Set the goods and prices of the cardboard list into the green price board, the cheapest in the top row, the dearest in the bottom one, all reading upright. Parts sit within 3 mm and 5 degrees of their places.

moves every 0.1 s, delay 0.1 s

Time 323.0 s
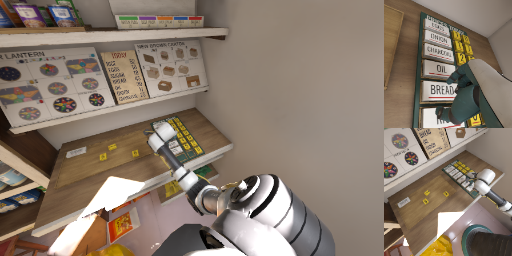C540 R459648389493600502501498600032t514515624i515579626m506544574r490540566l478540558e505626300 E455540

R458503502501513507500
R471502501501509504500l501499501
R486501500501504502500
R496499499
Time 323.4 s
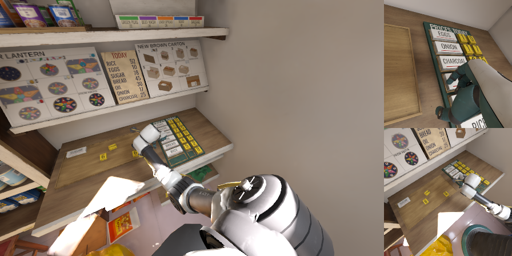C540 R443650391484599505519498598032t514515624i515579626m506544574r490540566l478539559e491620300 E455540

hold
hold
hold
B503498506
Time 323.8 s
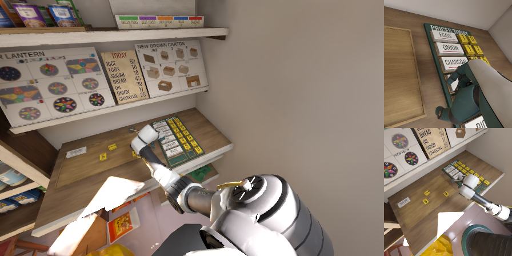C540 R442650391484599505519498598032t514515624i515579626m506544574r490540566l479539560e490619300 E455540

B509493518
B517488532
B523484544
B530480554
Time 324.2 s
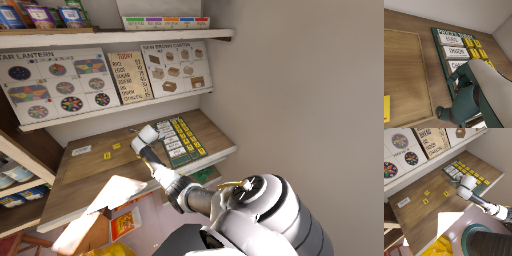C540 R442649392484599506519497598032t514515624i515579626m506544574r490540566l479539560e490620302 E455540

B535477564
B539475572
B541473578
B543472580
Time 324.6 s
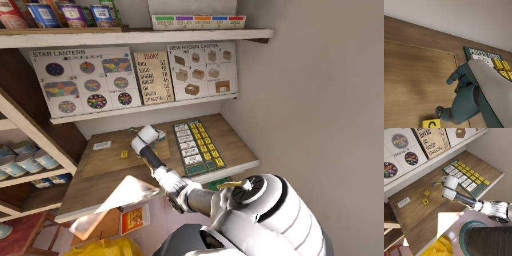C540 R441650392484599505519498598032t514515624i515579626m506544574r490540566l479539560e490619300 E455540

B544472581
B543473580
B540474575
B537476570
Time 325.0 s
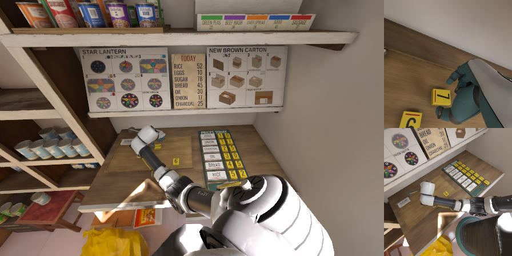C540 R441650391484599505519498598032t514515624i515579626m506544574r490540566l479539560e490619299 E455540

B533479561
B527482550
B521486539
B513490527
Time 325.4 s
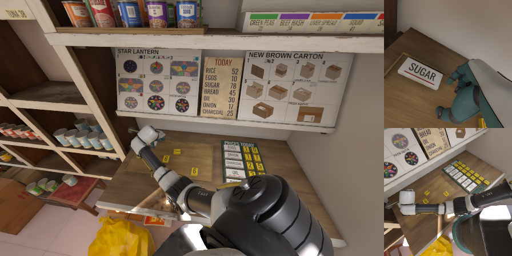C540 R441650390484599505519498598032t514515624i515579626m506544574r490540566l479539560e490619298 E455540

B507495514
hold
hold
hold
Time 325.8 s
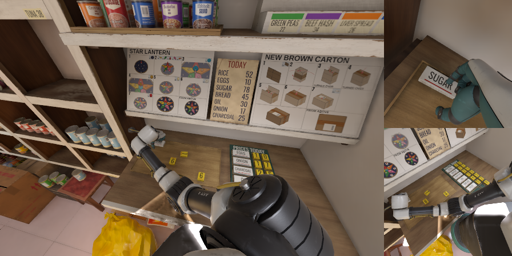C540 R442650390484599505519498598032t514515624i515579626m506544574r490540566l479539560e491620298 E455540

hold
hold
R502501511
R504502520500501500500
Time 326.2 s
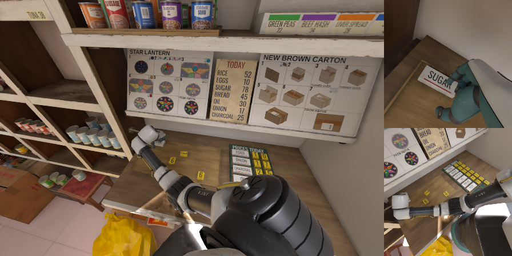C540 R442650391484599505519498598032t514515624i515579626m506544574r490540566l479539560e490619300 E455540

R505505525
R504508521500501501500
R502509513
R501509505
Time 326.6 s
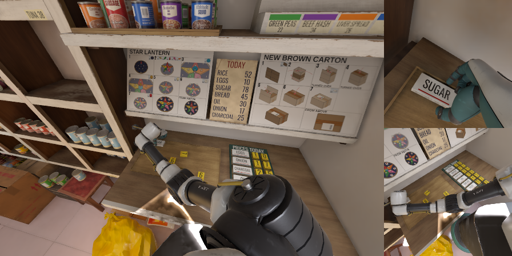C540 R443653399484599505520498598032t514515624i515579626m506544574r490540566l479539560e491616306 E455540

R500508499
R500508497
R499506498
R500504498
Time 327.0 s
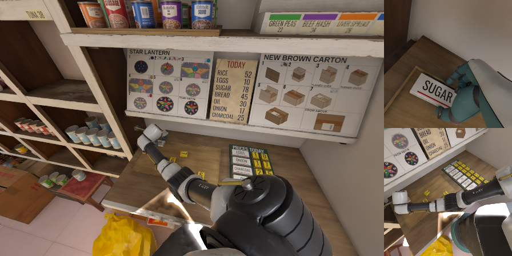C540 R443656401483598505520498598032t514515624i515579626m506544574r490540566l479539560e491615307 E455540

R500502497
R500500496
R500501496
R500502497
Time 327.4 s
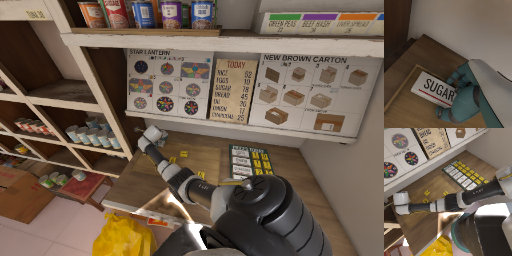C540 R443658401483598506520498598032t514515624i515580626m506544574r490540566l479539560e491616306 E455540

Ri501498499
Ri501497499
hold
hold
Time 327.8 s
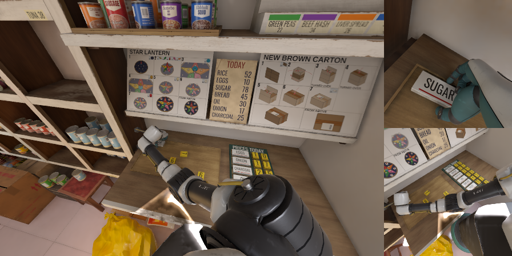C540 R443658401483598506520497598032t514515624i515580625m506544574r490540566l479539560e491616306 E455540

Rt501505500i500494500
Ri500495500
hold
Rt500504500i500495500
Rt500501500i500499500
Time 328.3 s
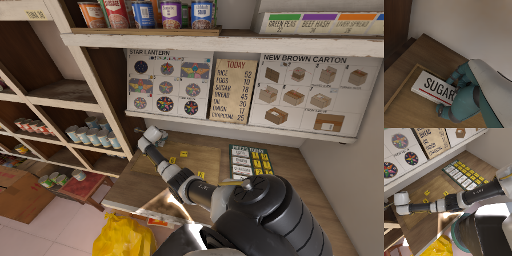C540 R443659400483598506520498598026t515519624i515577625m506544574r490540566l479539560e491616306 E455540

Rt500505500i500496500m500500499r500500499l500500498
Rt501509498i501491499m500500497r500500497l500500497
Rt501510498i501490499l501500497
R500498499t501512498i501489498m500500497r500500497l501501497
R500494499m500500497r500500497
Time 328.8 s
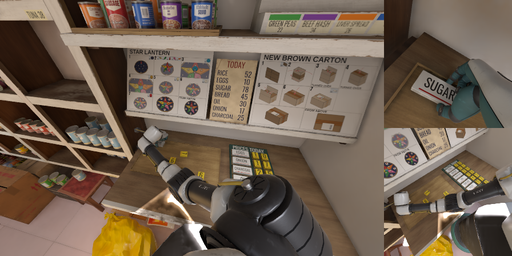C540 R443659400483598505520498598024t515520624i515575625m506544572r490540564l479539557e491616306 E455540

R500489499m500500497r500500497l500500498
R500484499m500500497r500500497l500500498
R501481497
R505480488500497500500m500500497r500501497l500501498
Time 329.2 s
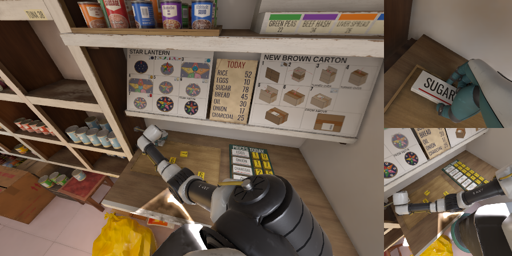C540 R443656400483598505520498598024t515521624i515575625m506544568r490540560l479539554e491616306 E455540

R511483478500493500500
R523489467500487500500m500500497l500501498
R534494462500482500500m500501498r499501499
R541498460500479499500
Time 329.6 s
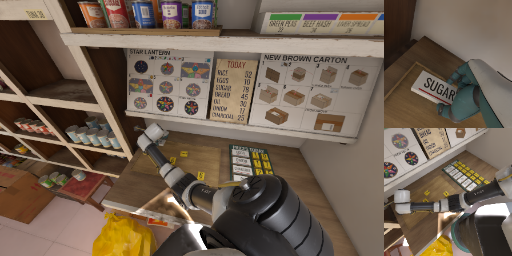C540 R447650394483598504512498599024t515521624i515575625m507544565r490541557l479541552e497621301 E455540

R542498460500478500500
R541499461500479500500m500500499r500501499l500501499
R541499460499479500500
R542499460499478499500
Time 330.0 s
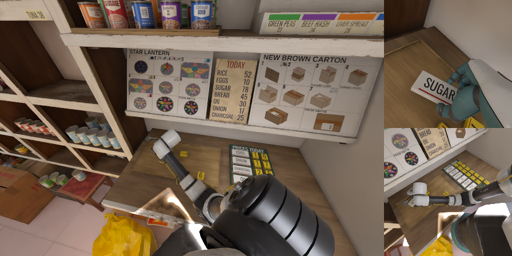C540 R462650379482598500485497599024t515521624i515575625m506545563r490542557l478541551e518631293 E455540

R540498461499478500500
R535498465500481500500
R528499471499485500500
R516499482499491500500
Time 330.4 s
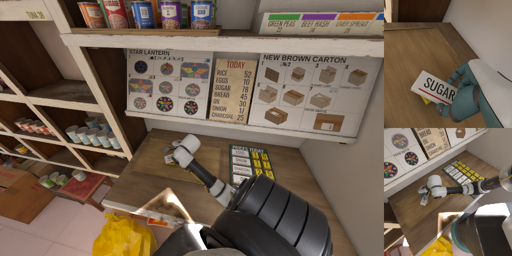C540 R477650365484599495459498591024t515521624i515575625m507545563r490542556l478542551e548630290 E455540

hold
hold
hold
hold
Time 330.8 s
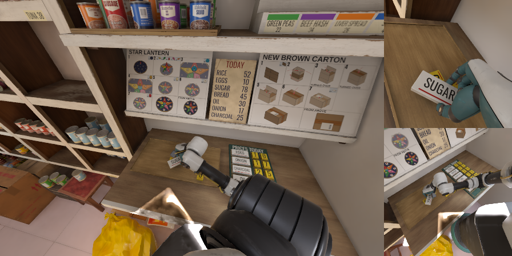C540 R481650360484599493452498588024t515521624i515575625m507545563r490542556l478542551e559626291 E455540

hold
hold
R499500501
hold
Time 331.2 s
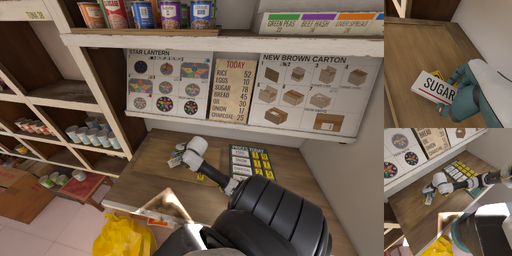C540 R481650360484599493452498588024t515521624i515575625m507545563r490542556l478542551e559626291 E455540

hold
hold
hold
B498502495
B493505484
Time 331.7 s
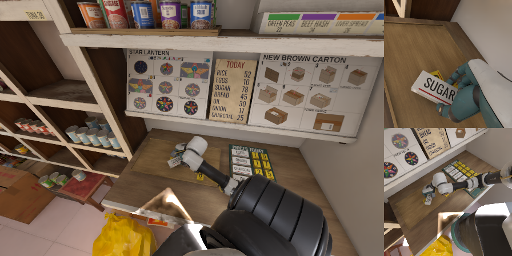C540 R481650361484599493452498588024t515521624i515575625m507545563r490542556l478542551e559626291 E455540

B488509471
B483513458
B479516448
B476519438
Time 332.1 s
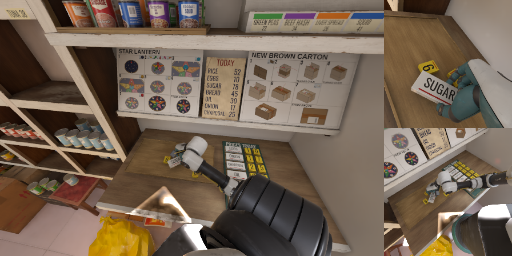C540 R481651360484599493452499588024t515521624i515575625m507545563r490542556l478542551e559626289 E455540

B473522431
B471525424
B469526420
B469526418
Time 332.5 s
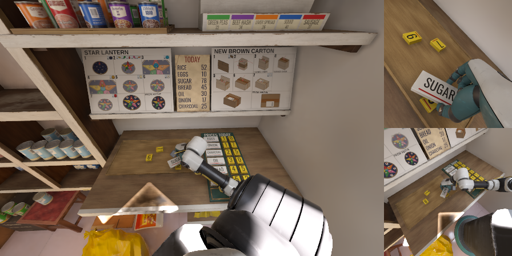C540 R481650360484599493452498588024t515521624i515575625m507545563r490542556l478542551e558626290 E455540

B469526419
B469526421
Rt499511498r500501500 B471524426
B474521432
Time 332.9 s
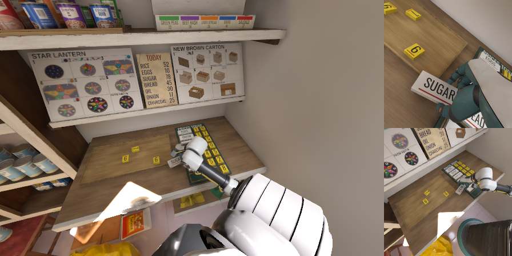C540 R481650360484598493452498588024t515521624i515575625m507545563r490542556l478542551e558626291 E455540

B478518441
B481515452
B485511464
Rt502511498 B490507476
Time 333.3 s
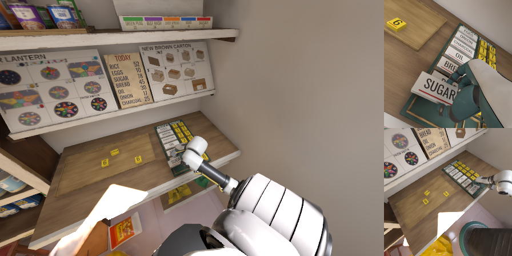C540 R481650361484598493452498588024t514521624i515575625m507545563r490543556l478542551e559626292 E455540

B496504488
hold
hold
hold
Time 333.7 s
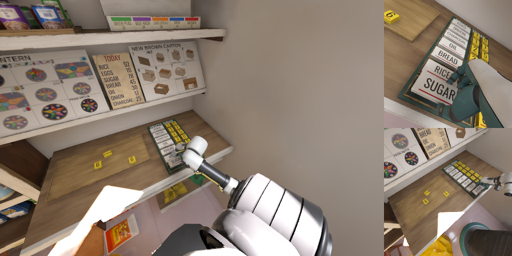C540 R481650361484598493452498588024t514521624i515575625m507545563r490543556l478542551e559626292 E455540

hold
hold
R499501496
R498504495
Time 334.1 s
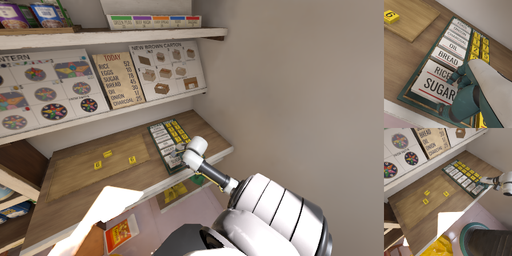C540 R481650360484599493452498588024t514521624i515575625m507545563r490543556l478542551e559626291 E455540

R498508495
R498510497
R499510499
R499509500
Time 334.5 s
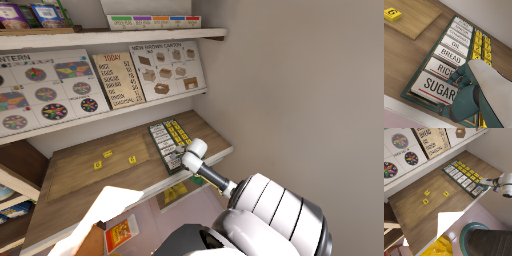C540 R481653359484599493452498588024t514521624i515575625m507545563r490543556l478542551e558627288 E455540

R499508500501500500500
R499506500
R499503499
hold
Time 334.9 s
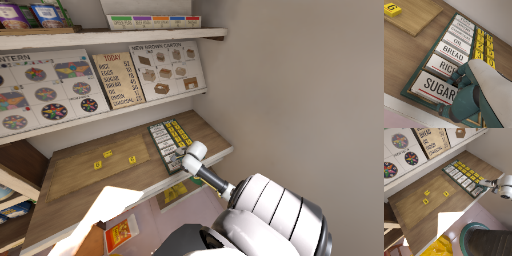C540 R481657359484599494452498588024t514521624i515575625m507545563r490543556l478542551e557628286 E455540

hold
Rt501505499i501494499
Rt500499500i500499500
Rt500498500i500502500
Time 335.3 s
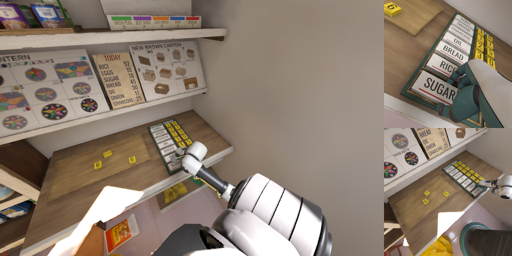C540 R481657359484599494452497588024t515521624i515575625m507545563r490543556l478542551e557628286 E455540

Rt500497500i500503500
Rt500497500
hold
R499496499
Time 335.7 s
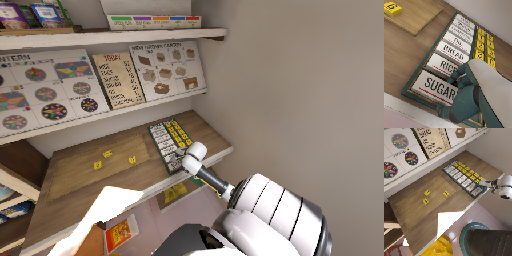C540 R481657359484599494452498588029t515518624i515579625m507545563r490543556l478542551e557628286 E455540

R499492500
R499487500
R499483500t500498500i500499500m500500501r500499501l500500501
R491482501499500501500m500499506r500498503l500498504
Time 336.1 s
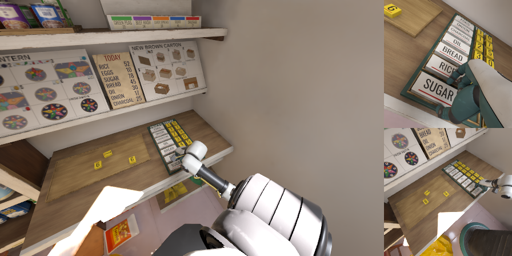C540 R481655359484599494452498588030t515517624i515579625m507545563r490543556l478542551e558628287 E455540

R477483505499500502500m500498507r500497504l501497504
R460486508498500504500m500499507r500499506l500499504
R448490511497500505500m500500506r500499505l501500502
R441493512497499505500r500499503l501500502
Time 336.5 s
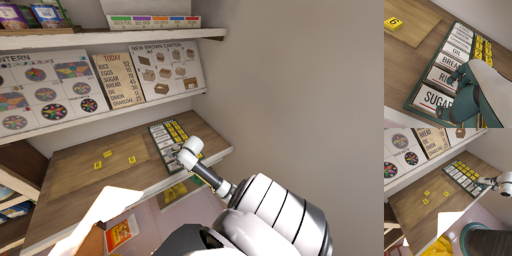C540 R474649361481598493452497588030t515515624i515578625m507543570r490540561l478539555e547630290 E455540

R439494513497499505500r500500502l500500502
R440495513497499506500r500500502l500500502
R441496513497500506500m500500501l500500502
R441498513497500506500
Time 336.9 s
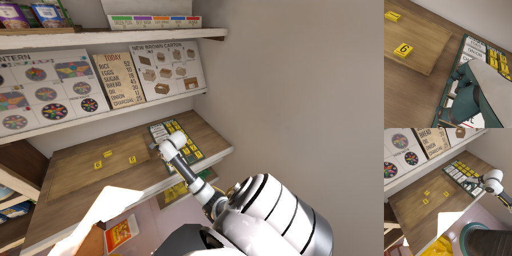C540 R452647366475596488451498587031t515515624i515578625m507543574r490540565l478540557e521632291 E455540

R440498512498500506500r500500501l500500501
R440500512498500506500
R441502512497500506500
R441503513497500506500
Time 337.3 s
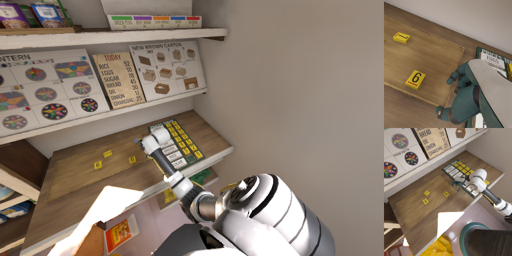C540 R429647371467593484451498587031t515515624i515578625m507543574r490540566l478539559e500627295 E455540

R442504513497501506500
R447504511498501506500
R454504509498501505500
R468502506
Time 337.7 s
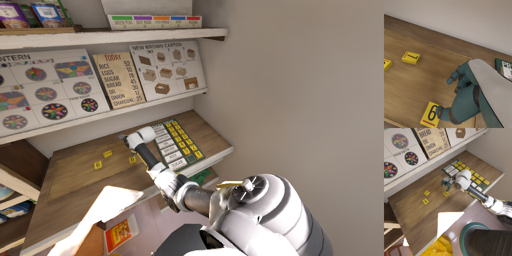C540 R406649376461590479451499587031t515515624i515578625m507543574r490540566l478540559e485616301 E455540

R485500503500500502500
R497499500
hold
hold
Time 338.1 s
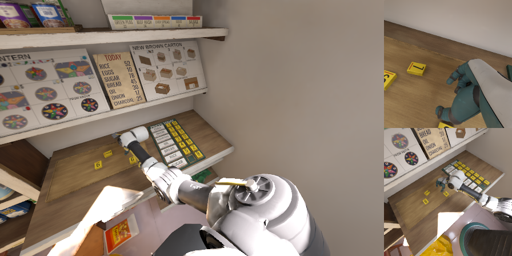C540 R398650378458588478451498587031t515515624i515578625m507543574r490540566l478540559e480609304 E455540

hold
hold
B503499504
B511495514
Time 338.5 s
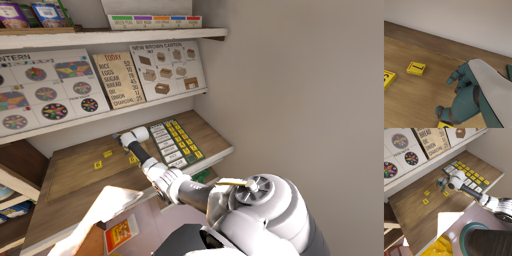C540 R398650378458588478451498587031t515515624i515578625m507543574r490540566l478540559e480610304 E455540

B522491527
B531488538
B535487542
B532488539
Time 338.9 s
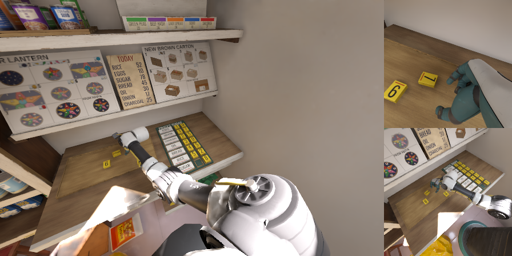C540 R398650379458588479451497587031t515515624i515578625m507543574r490540566l478540559e481609304 E455540

B524490530
B512495516
hold
hold
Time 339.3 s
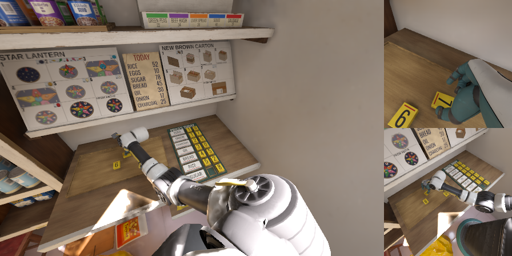C541 R399651376458588478451498587031t515515624i515578625m507543574r490540566l478540559e482610300 E455540

hold
hold
hold
hold
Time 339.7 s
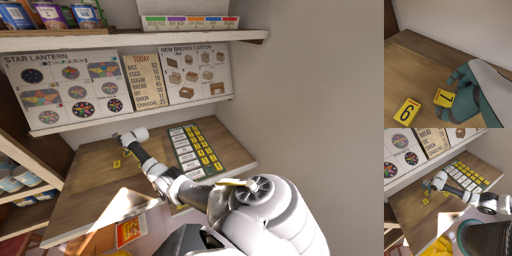C540 R398650378458588479451498587031t515515624i515578625m507543574r490540566l478540559e480610304 E455540

hold
hold
hold
hold
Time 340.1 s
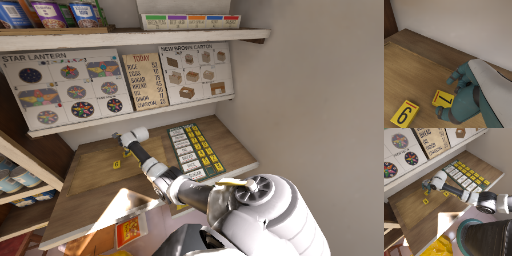C540 R398650378458588478451498587031t515515624i515578625m507543574r490540566l478540559e480610303 E455540

R499504500500501500500
R498511501
R498514501
R499512499
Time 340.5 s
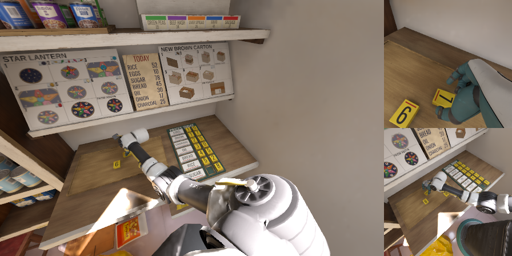C540 R398653378458588479451498587031t515515624i515578625m507543574r490540566l478540559e480609304 E455540

R500509499501501500500
R501508498
R500507498
R500505498
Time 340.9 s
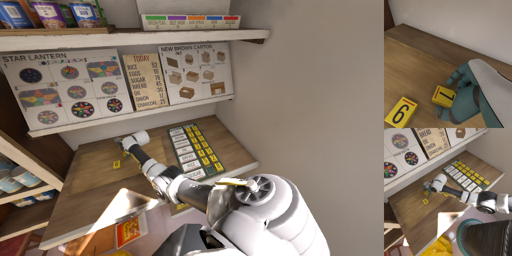C540 R398657379458588479452498588031t515515624i515578625m507543574r490540566l478540559e480609304 E455540

R500502499
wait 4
R500498498
hold
R500497497
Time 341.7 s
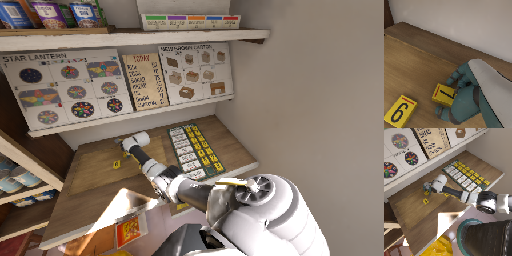C540 R398659379458588480452498588031t515515624i515578625m507543574r490540566l478540559e479609304 E455540

hold
hold
hold
Rt500506500i500494500
Rt500502500i500499500
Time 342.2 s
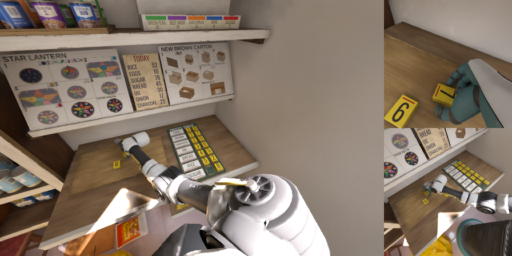C540 R398658378458588480452498588030t515515624i515578625m507543574r490540566l478540559e480609304 E455540

Rt501506500i501495500m500500499r500500499
Rt500504500i500496500m500501500r500501500
hold
Rt500503500i500497500
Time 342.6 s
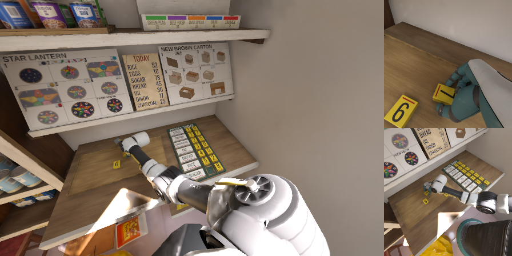C540 R398658378458588479452498588022t515521624i515572625m507544574r490540566l478540559e480609304 E455540

Rt500504500i500496500
Rr500499500
Rt500499500i500501500
Rt500504499i500496499m500500499r500500499
Rt500509498i501492498m500500497r500500497l501500498
Rt500511498i501489498
Rt501510498m500500497r500500497l501501497
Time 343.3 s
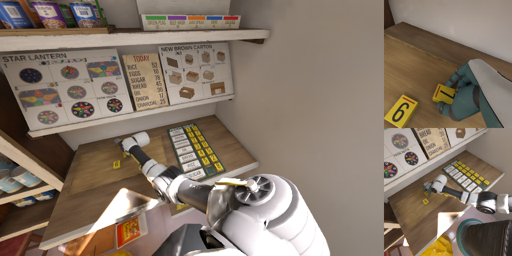C540 R398658378458588479452498588017t515524624i515569625m507544572r490540564l479540558e480609304 E455540

R500494499t501511498m500500497r500500497
R501489499i501490498m500500497r500500497l500500498
R500484499m500500497r500500497l500500498
R503482498500499500500m500500497r500500497l500500498
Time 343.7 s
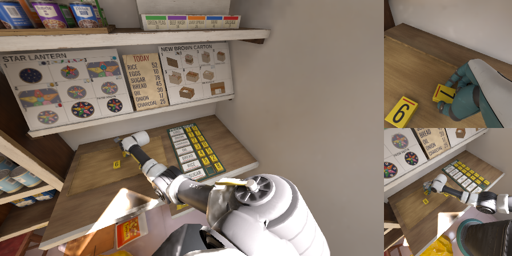C540 R398656378458588480452497588017t515525624i515569625m507544569r490540561l479540555e480609304 E455540

R514481495500495500500
R529483493500490500500t501510498m500500497r500501498l500501498
R544488490500486500500
R554494488500483500500
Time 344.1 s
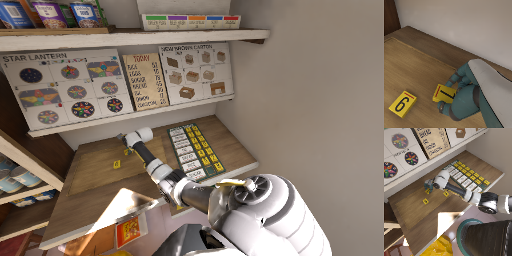C540 R405650377460588476446497584017t515525624i515569625m507544565r490541558l478541553e484613303 E455540

R559498486500481500500m500501498r499501499l500501499
R559498487500480500500
R558498487499479500500
R559498486499479500500r500501499
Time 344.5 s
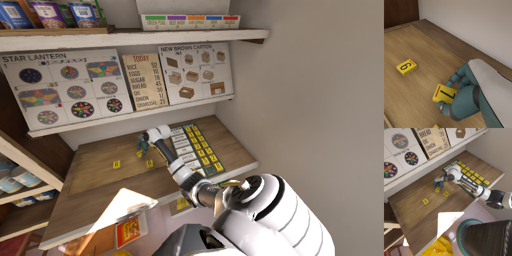C540 R426650372466589468427497568017t515525624i515569625m507545563r490542557l478542551e502622305 E455540

R558498486499480500500
R559498486500480500500
R559498486499480500500
R559499486499480500500
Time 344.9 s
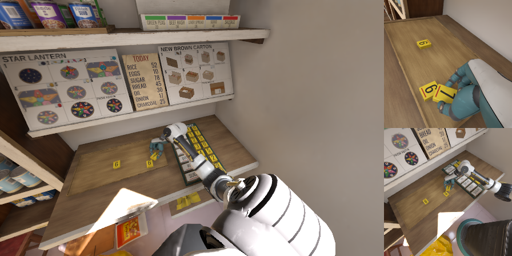C540 R448650367476589460412497547017t515525624i515569625m507545563r490542556l478542551e524623310 E455540

R559499487499481500500
R559498487500481500500
R558498487500481500500
R558498486499480500500
